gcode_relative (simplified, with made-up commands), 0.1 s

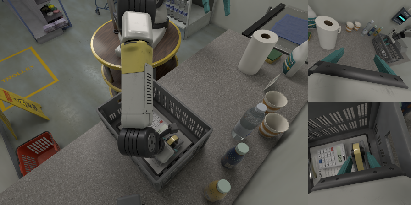R 488 -582 51, 16 39 -91, 93 -38 0, 51. L 457 27 266, 45 -70 -56, -68 -67 30, 110. Camera 569 -800 677, -29 49 -82, 89 45 -4

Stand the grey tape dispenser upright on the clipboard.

T1 G91 G1 X-0.3 Y0.1 Z-3.8 A0.0 B0.0 C0.0 S41.2
